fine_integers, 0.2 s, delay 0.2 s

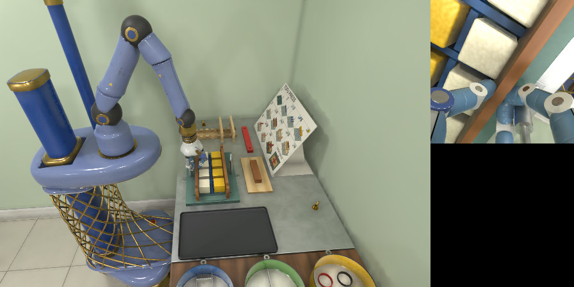R 382 -56 76, 8 1 -100, -100 0 -8, 7, tips 0 -16 147, 5 7 144, -7 7 143. Base. Camera 420 -879 817, 5 80 -60, 100 -8 -2
38171,-5623,7596,-21781,21753,-728,686,0,-1553,14651,548,720,14356,-656,715,14337,0,0,0

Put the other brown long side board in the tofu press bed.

38174,-5619,7612,-21778,21753,-723,1091,0,-1837,14646,667,781,14376,-823,774,14355,19,9,-1
